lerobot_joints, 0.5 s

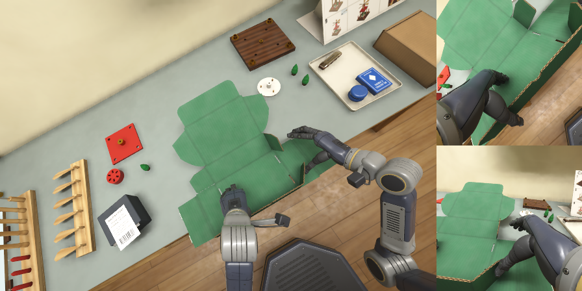R joints 2 21 11 110 29 -76 12, 552 -170 868, 34 55 -77, 94 -19 28, 96, tips 13 -15 121, 21 106 124, 4 106 125, -12 107 122, -28 104 102. L joints 2 42 -25 98 15 -109 14, 494 69 828, -17 5 -98, -95 27 18, 96, tips 16 8 123, 21 -106 124, 4 -106 125, -13 -107 122, -28 -104 102. Torso joints 441. Base. Camera 446 51 1484, 39 -2 -92, -47 -87 -18
{"right_j1.pos": 2.2, "right_j2.pos": 21.4, "right_j3.pos": 11.4, "right_j4.pos": 109.9, "right_j5.pos": 28.6, "right_j6.pos": -75.6, "right_j7.pos": 11.9, "right_grip.pos": 100, "right_thumb_x.pos": 13.5, "right_thumb_y.pos": -15.5, "right_thumb_z.pos": 121.0, "right_index_x.pos": 21.1, "right_index_y.pos": 105.7, "right_index_z.pos": 124.2, "right_middle_x.pos": 4.0, "right_middle_y.pos": 106.4, "right_middle_z.pos": 125.3, "right_ring_x.pos": -12.5, "right_ring_y.pos": 106.7, "right_ring_z.pos": 121.6, "right_little_x.pos": -28.1, "right_little_y.pos": 104.4, "right_little_z.pos": 102.2, "left_j1.pos": 2.1, "left_j2.pos": 42.2, "left_j3.pos": -25.4, "left_j4.pos": 98.0, "left_j5.pos": 15.2, "left_j6.pos": -109.2, "left_j7.pos": 14.2, "left_grip.pos": 100, "left_thumb_x.pos": 15.7, "left_thumb_y.pos": 8.2, "left_thumb_z.pos": 123.4, "left_index_x.pos": 21.1, "left_index_y.pos": -105.8, "left_index_z.pos": 124.2, "left_middle_x.pos": 3.7, "left_middle_y.pos": -106.1, "left_middle_z.pos": 125.0, "left_ring_x.pos": -12.5, "left_ring_y.pos": -106.9, "left_ring_z.pos": 121.6, "left_little_x.pos": -28.2, "left_little_y.pos": -104.4, "left_little_z.pos": 102.2, "t1.pos": 440.8, "forward.pos": 0.0, "left.pos": 0.0, "turn_left.pos": 0.0}

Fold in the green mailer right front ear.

{"right_j1.pos": -3.0, "right_j2.pos": 32.1, "right_j3.pos": 6.1, "right_j4.pos": 99.5, "right_j5.pos": 26.1, "right_j6.pos": -89.2, "right_j7.pos": 19.1, "right_grip.pos": 100, "right_thumb_x.pos": 16.2, "right_thumb_y.pos": -10.5, "right_thumb_z.pos": 123.0, "right_index_x.pos": 21.1, "right_index_y.pos": 105.6, "right_index_z.pos": 124.3, "right_middle_x.pos": 3.9, "right_middle_y.pos": 106.3, "right_middle_z.pos": 125.3, "right_ring_x.pos": -12.6, "right_ring_y.pos": 106.7, "right_ring_z.pos": 121.6, "right_little_x.pos": -28.2, "right_little_y.pos": 104.3, "right_little_z.pos": 102.2, "left_j1.pos": 1.8, "left_j2.pos": 42.3, "left_j3.pos": -25.2, "left_j4.pos": 95.2, "left_j5.pos": 16.2, "left_j6.pos": -109.9, "left_j7.pos": 14.0, "left_grip.pos": 100, "left_thumb_x.pos": 15.3, "left_thumb_y.pos": 8.0, "left_thumb_z.pos": 123.4, "left_index_x.pos": 21.1, "left_index_y.pos": -105.7, "left_index_z.pos": 124.2, "left_middle_x.pos": 3.2, "left_middle_y.pos": -114.2, "left_middle_z.pos": 125.5, "left_ring_x.pos": -12.5, "left_ring_y.pos": -106.9, "left_ring_z.pos": 121.5, "left_little_x.pos": -28.2, "left_little_y.pos": -104.4, "left_little_z.pos": 102.2, "t1.pos": 439.9, "forward.pos": 0.1, "left.pos": 0.0, "turn_left.pos": 0.0}
